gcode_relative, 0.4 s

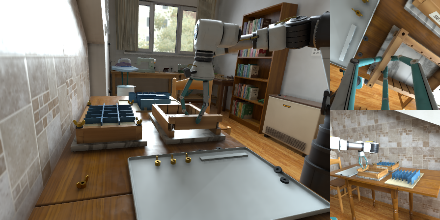R 510 -317 84, -2 -6 -100, -37 -93 7, 25, tips 0 -16 200, 17 12 200, -17 11 200. Base. Camera 1008 131 288, -60 -76 -26, -79 61 5

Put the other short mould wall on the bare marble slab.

G91 G1 X-0.4 Y0.5 Z-3.5 A3.1 B-1.0 C-0.1 S11.6
M100 (thumb) 0.0 -10.1 2.6
M100 (index) 6.5 2.4 -0.7
M100 (middle) -6.1 3.0 -0.4
